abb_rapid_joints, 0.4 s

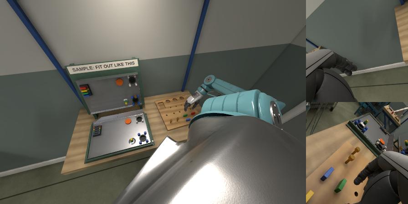R joints -42 56 41 74 107 -81 -102, 188 -585 79, 1 0 -100, 53 85 1, 26, tips 15 18 124, 15 76 125, 6 44 74. L joints 11 65 -5 144 49 -88 49, 362 302 255, 0 0 -100, -100 0 0, 96, tips 15 12 123, 21 -106 124, 4 -106 125. Torso joints 435. Base. Head -50 46. Camera 84 -61 633, 45 -53 -72, -76 -65 0
T_ROB_R: MoveAbsJ [-41.8,55.9,41.1,74.5,106.7,-81.2,-102.3], vmax, fine, tool0;
T_ROB_R: g_MoveTo 26.4;
T_ROB_R: Set_thumb [14.9,18.4,124.4];
T_ROB_R: Set_index [15.4,75.7,125.1];
T_ROB_R: Set_middle [6.3,43.9,74.4];
T_ROB_L: MoveAbsJ [10.7,65.4,-5.0,143.9,48.8,-88.3,49.2], vmax, fine, tool0;
T_ROB_L: g_MoveTo 96.0;
T_ROB_L: Set_thumb [15.2,12.0,123.1];
T_ROB_L: Set_index [21.2,-105.7,124.2];
T_ROB_L: Set_middle [4.1,-106.2,125.3];
Set_torso [435.3];
Set_base [0.0,0.0,0.0];
Set_head [-49.8,46.0];

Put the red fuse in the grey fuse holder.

T_ROB_R: MoveAbsJ [-40.3,57.9,39.6,63.8,108.3,-84.1,-110.5], vmax, fine, tool0;
T_ROB_R: g_MoveTo 26.6;
T_ROB_R: Set_thumb [14.4,18.0,124.4];
T_ROB_R: Set_index [15.5,76.2,125.1];
T_ROB_R: Set_middle [5.5,43.9,73.9];
T_ROB_L: MoveAbsJ [10.6,65.4,-5.0,143.9,48.7,-88.2,49.2], vmax, fine, tool0;
Set_base [0.2,0.0,0.0];
